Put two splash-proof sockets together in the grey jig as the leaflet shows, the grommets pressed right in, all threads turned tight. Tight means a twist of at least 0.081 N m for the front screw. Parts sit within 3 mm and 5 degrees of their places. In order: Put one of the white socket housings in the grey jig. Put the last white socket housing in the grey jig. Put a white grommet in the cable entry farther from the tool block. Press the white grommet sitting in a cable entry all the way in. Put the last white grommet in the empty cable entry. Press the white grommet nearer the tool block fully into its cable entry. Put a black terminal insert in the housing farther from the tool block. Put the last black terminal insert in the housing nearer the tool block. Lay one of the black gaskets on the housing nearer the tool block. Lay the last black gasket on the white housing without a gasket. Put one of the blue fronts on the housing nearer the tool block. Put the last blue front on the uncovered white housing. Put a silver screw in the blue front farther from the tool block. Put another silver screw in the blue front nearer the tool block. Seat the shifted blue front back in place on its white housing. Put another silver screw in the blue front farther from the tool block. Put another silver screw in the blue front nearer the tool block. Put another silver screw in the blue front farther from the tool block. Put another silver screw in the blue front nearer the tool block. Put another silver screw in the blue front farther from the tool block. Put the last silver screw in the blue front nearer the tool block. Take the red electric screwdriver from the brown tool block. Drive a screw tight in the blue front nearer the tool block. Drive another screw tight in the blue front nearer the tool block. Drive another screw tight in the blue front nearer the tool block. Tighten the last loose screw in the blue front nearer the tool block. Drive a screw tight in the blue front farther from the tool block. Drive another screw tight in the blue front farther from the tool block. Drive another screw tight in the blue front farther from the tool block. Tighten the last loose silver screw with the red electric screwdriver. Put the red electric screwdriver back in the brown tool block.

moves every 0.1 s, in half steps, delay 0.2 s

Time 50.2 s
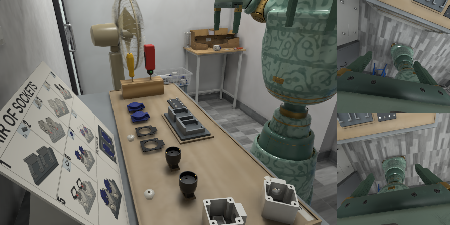C526 R554525479500600500462500593110e547470551 L592516406500600499462501592110e649477366

hold
B501501500
B504502499
R500500500 L500500500 B509504497
B513506495
R498500498 L498500498 B517507494
B520508493
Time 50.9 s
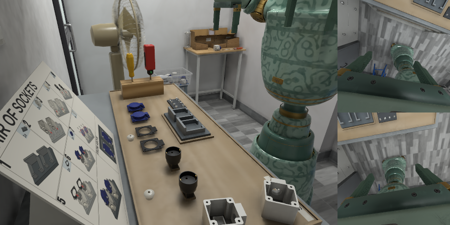C526 R551525478500600500463500593110e545470549 L589516404500600499463501593110e645477363

B523510492
B525511492
B526512492
B526512491
B526511491
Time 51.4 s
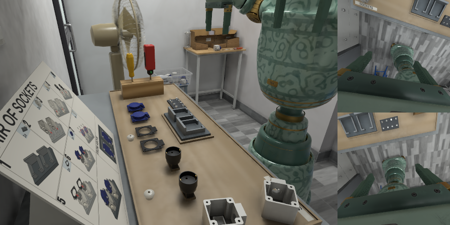C526 R541525471500600500465500594110e537470543 L577516396500600499465501594110e632477354

B525511492
B523510492
B520509493
B517508494
B513506496
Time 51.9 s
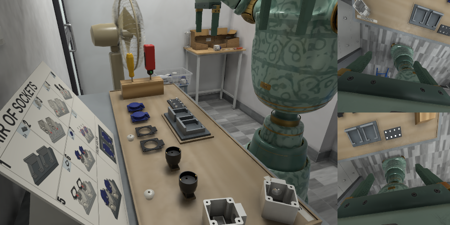C526 R530525464500600500468500595110e529470537 L564516389500600500468501595110e618477345

B509504497
hold
hold
hold
hold
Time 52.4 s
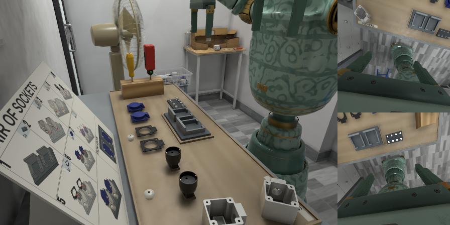C526 R527525463500600500469500595110e527470534 L560516387500600499469501595110e614477342

hold
hold
R500506500e498508498 L500506500e505496503
R500516500e494522499 L500516500e507496505
R500522500e492528499 L500520500e509500504
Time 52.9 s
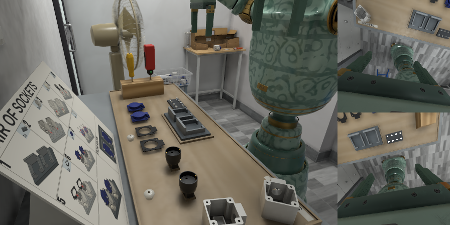C526 R527525463500600500469500595110e526471534 L561516387500600499469501595110e614476343

R500514502e494518501 L500512500e509496504
R502502502 Le507494503
hold
hold
hold
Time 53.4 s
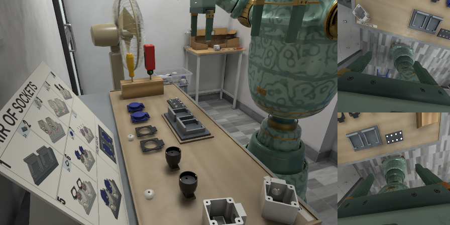C526 R528528463500600500469500595110e525474535 L561519387500600500469500595110e616476344

R499500506500500500460 L499504496500498500466
R498500537500500500460 L497522474500488500500
R499502571500500500460 L495546448500476500500
R495504594500500500484 L491562428500466500500
R492504605 L490568421500464500500
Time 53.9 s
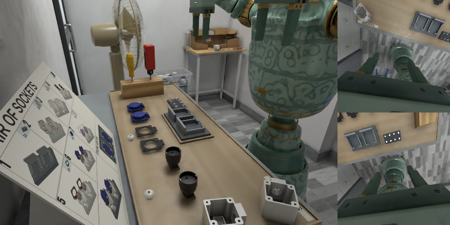C526 R527529470500600500469500595056e526475542 L560524381500600500461500592076e618479341

R493504609 L489568417498462502500
R495502609 L489568417498462502500
R495502609 L489570417498462500500
R493502609 L489572417500462500500
R493504609 L487572415500462500500
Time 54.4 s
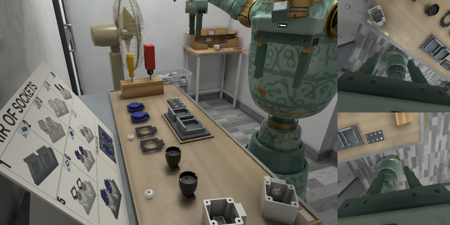C526 R525530498500600499469501595054e535481569 L557542360500600500433500574076e624492336

R494504603 L487570417498462502500
R496502582 L489570417498462502500
R498502559 L489570417498464502500
R499500531 L488568423498466502500
L490562433498470502500
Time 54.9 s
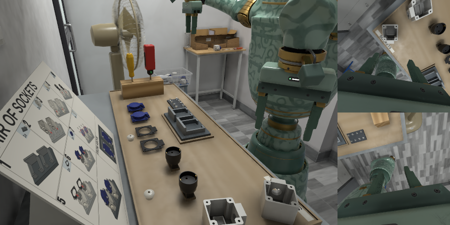C526 R524531521500600499469501595054e549490587 L554562338500600501412500547076e625500335

L493552452498478500500
L495540474498488500500
R500500502 L496522491
hold
L500500500500500502500
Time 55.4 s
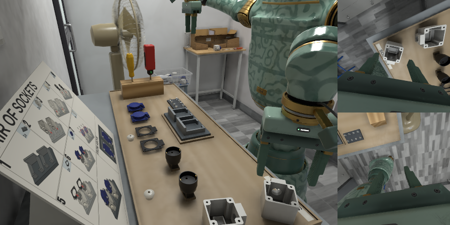C526 R524531522501600500469500595054e549490588 L553574328501600500405501531076e622504334

hold
hold
L503522504
L505546505e498504500
L507554505e496506501
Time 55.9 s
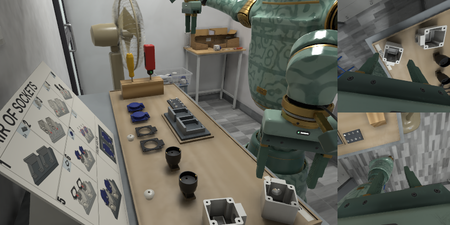C526 R524531522501600500469500595054e549490588 L553576328500600500405500531076e622505334

L505548503e496510501
L502542502
L500534500
L500518500
L500506502
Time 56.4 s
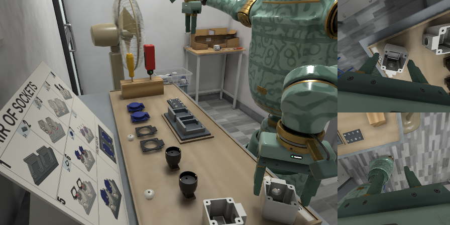C526 R524531522501600500469500595054e549490588 L554588328500600500405500531076e620507335

hold
hold
L500498500500500500472
hold
hold
hold
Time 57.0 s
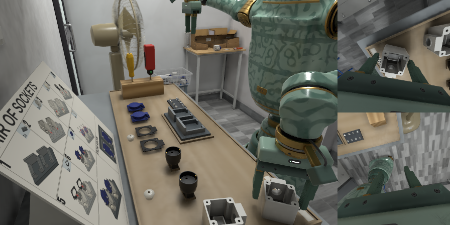C526 R524531522501600500469500595054e549490588 L554589328500600500405500531061e620508335

L502498500
L502486500
L499474506
L484474537500512500500
L468482571500524500500
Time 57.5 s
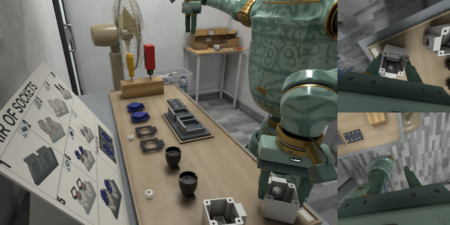C526 R524531522501600500469500595054e549490588 L553586329500600500405500531057e621507335

L457486591500530500500
L458486595500532500500
L460484595500532500500
L458484597500532500500e440486519
L456486597502534500500e435482524
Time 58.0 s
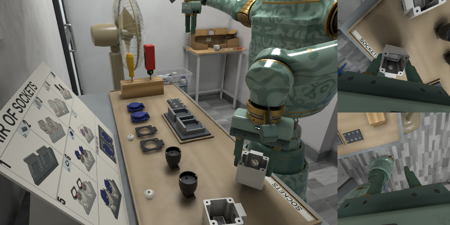C526 R524531522501600500469500595054e549490588 L543582350500600499416500555057e610505337

L456486597502534500500
L458484595500532500500
L460484597500532500500
L458486595500532502500
L458486595502532502500
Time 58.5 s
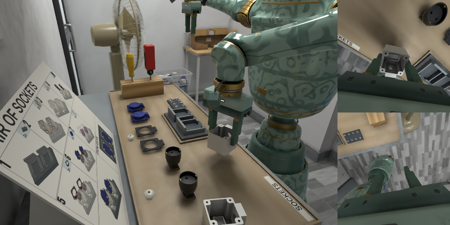C526 R524531522500600500469500595054e549490588 L532579376500600499436501577057e592501345

L458486595502532500500
L460486595500532500500
L464488584500528502500
L471492566500522502500
L481500544500516502500
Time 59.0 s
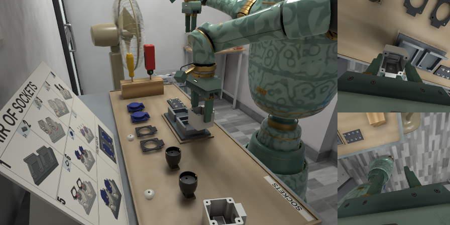C526 R524531522501600500469500595054e549490588 L520575400500600499461501592057e575500359

L489508528502510500500
L495506515502506500500
hold
hold
hold
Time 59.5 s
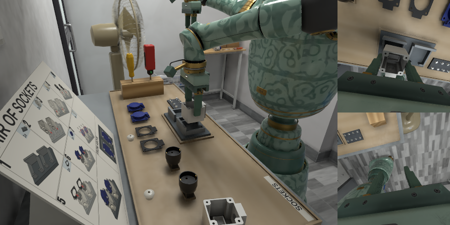C526 R524531522501600500469500595054e549490588 L517576407500600500469500595057e571502363

hold
L496512491507500503500
L491524485511500504500
L492526487513498504500
L493518493511500504500
L497510496
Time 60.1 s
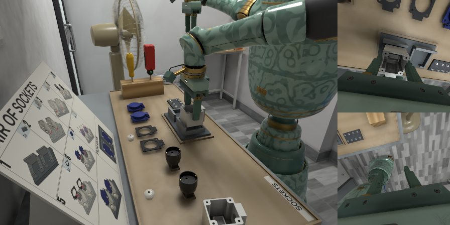C526 R524531522501600500469500595054e549490588 L516580405498600506469493595057e573506361

L498506498
L497504496
L499504494
L499506496494500499500
L500512498489500498500
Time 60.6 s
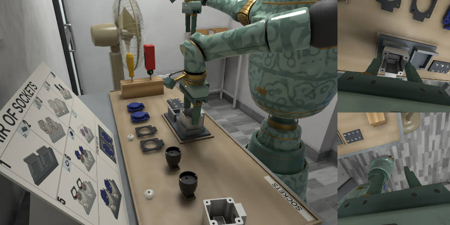C526 R524531522500600500469500595054e549490588 L516582404497600510470490595057e574508359

L498508498491500497500
hold
hold
hold
L498506498494500501500
L498512500492500499500
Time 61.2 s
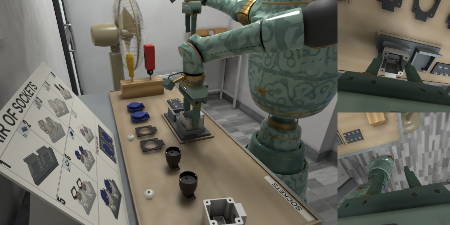C526 R524531522500600500469500595054e549490588 L516584404499600505470495595057e572508361

L498512500
L500508500498500498500
hold
L500506500500500500513
hold
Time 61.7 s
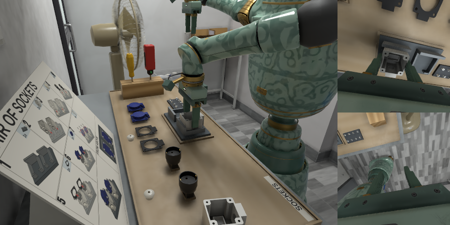C526 R524531522500600500469500595054e549490588 L516585404500600501469499595057e570508363

L500502500500500500500
hold
L502494500
L502474500
L501452494
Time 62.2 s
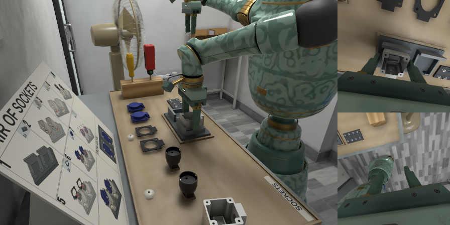C526 R524531522501600500469500595054e549490588 L516586404500600501469499595070e570508363

L504454457500502500500
L508472417500506500500
L509488391500508500500e544496453
L510494384500508500506
L510494384498508500500
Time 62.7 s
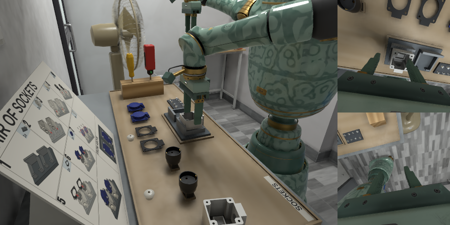C526 R524531522501600500469500595054e549490588 L517578393500600501472499596070e577504356

L510492384498508500500
L510492384498510500500
L510494384498508500500
L510496384498508500500
L508494385498508500500
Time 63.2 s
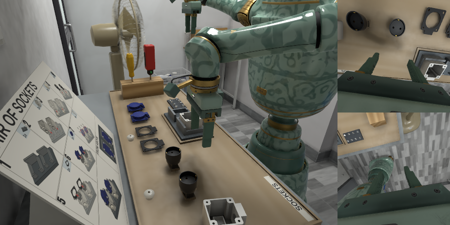C526 R524531522501600500469500595054e549490588 L519576362500600501480499598076e589506347

L510494384498508500500
L510494386498508500500
L509496391498508500500
L507502401498508500500
L503510428
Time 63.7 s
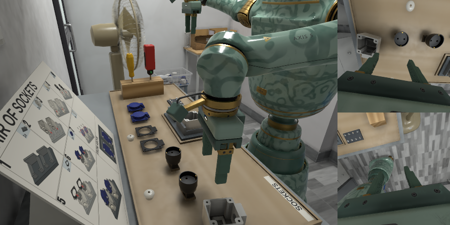C526 R524531522500600500469500595054e549490588 L522575332500600500488500599076e592510345

L504520457498502500500
L501514482
hold
hold
hold
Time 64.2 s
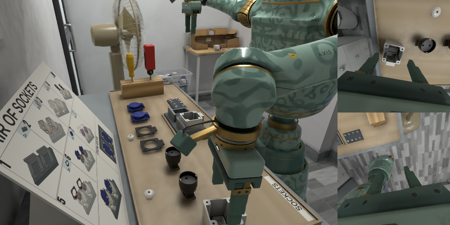C526 R524531522501600500469500595054e549490588 L523578318500600500491500600076e589513347

hold
hold
L500518498
L497534494
L497540496
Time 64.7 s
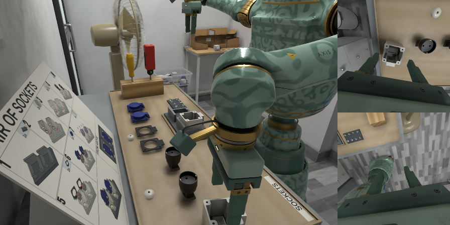C526 R524531522500600500469500595054e549490588 L523579318500600500491500600076e588514347

L498536498e494512509
L500530500
L500524500
hold
L502504500
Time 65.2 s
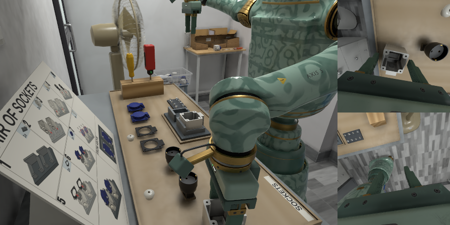C526 R524531522500600500469500595054e549490588 L522588317500600500491500600076e585518349

hold
hold
hold
L500500500500500500472
hold
hold
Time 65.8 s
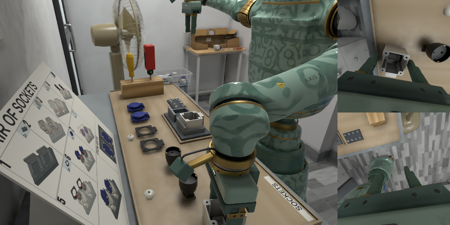C526 R524531522501600500469500595054e549490588 L523589317500600500491500600076e585518349

hold
L502486500
L502464500
L499438508
L498416521
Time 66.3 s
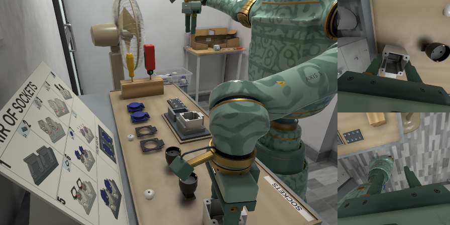C526 R524531522501600500469500595054e549490588 L523586317500600500491500600057e586517348

L496420545500498500500
L493444576502496500500e518458489
L491470599502494500500
L489488610502494498500
L488498612502494498500
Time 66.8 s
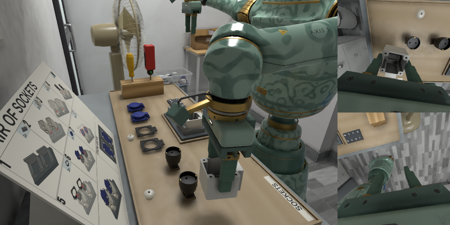C526 R524531522501600500469500595054e549490588 L521570332499600499488500599057e591506345

L488500614502494500500
L488498614502494500500
L488498614502494500500
L488498614502494500500
L490500614500494500500e461482531
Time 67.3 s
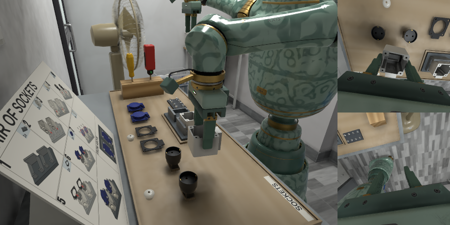C526 R524531522501600500469500595054e549490588 L517570361500600500482500598057e587504348

L490500614500494500500
L489498610502494500500
L489498610502494500500
L490500612502494500500
L490500614502494500500
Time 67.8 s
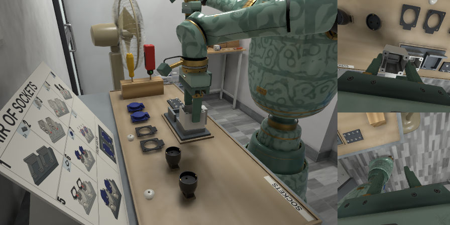C526 R524531522501600500469500595054e549490588 L514570390500600500476500597057e576500358

L490498612500494500500
L490500605500494500500
L491502599502494500500
L492508583502496502500
L494514560500498502500
